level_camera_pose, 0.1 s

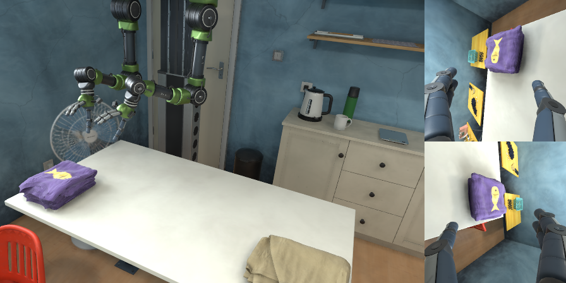R -574 564 1320, -5 60 -80, -26 -78 -57, 126, tips 0 -75 145, 12 74 146, -12 73 147. L -423 564 1251, -57 60 -56, 26 78 57, 126, tips 0 75 145, 12 -73 147, -12 -74 147. Base. Camera 798, 3 42 91, 100 -7 0
R357641580495560420474422443126t500500500i500500500m500500500 L394641563443560444526578557126t500500500i500500500m500500500 B500500500

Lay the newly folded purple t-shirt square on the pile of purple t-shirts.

R357640582493559420474421444126m500501500 L396639564443559443525579556126t500500501i500499500
